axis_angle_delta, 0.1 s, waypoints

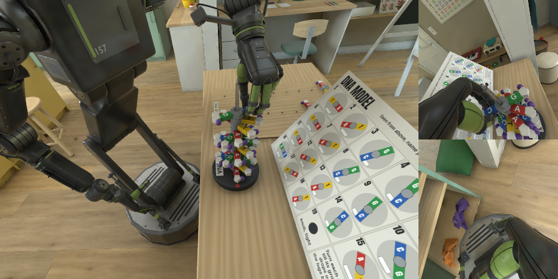R 121 -144 545, 10 87 -48, 43 -47 -77, 96, tips 15 -12 123, 21 106 124, 4 106 125, -13 107 122, -28 104 102. L 490 12 1039, -5 -10 -99, -80 59 -2, 11, tips 14 -35 124, 24 -60 125, 6 -61 125, -10 -43 56, -22 -42 51. Base. Camera 620 -331 1307, -41 57 -71, 85 52 -8

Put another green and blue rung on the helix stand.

right position: 0.0 0.0 0.0; rotation: -0.98 -0.19 0.01 0.1
left position: 0.2 -0.1 0.0; rotation: 0.00 0.02 -1.00 2.7; gripper: 0.0; thumb: 0.3 -1.9 -0.7; index: -0.2 1.0 -0.4; middle: 0.0 1.0 -0.4; ring: 0.1 0.1 0.0; little: 0.1 0.1 0.1
base: 0.0 0.0 0.0
